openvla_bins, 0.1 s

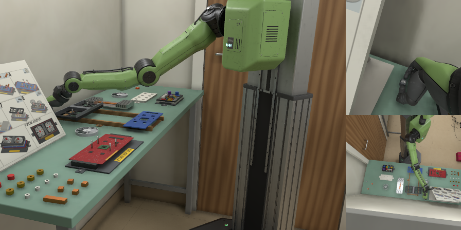R -509 52 1397, -15 99 2, -93 -15 33, 12, tips 18 28 106, 18 67 108, 6 43 74, -10 40 66. Base. Camera 454, 3 -96 -28

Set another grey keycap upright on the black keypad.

128 128 128 128 128 128 13 128 128 128 128 128 128 128 128 128 128 128 128 128 128 128
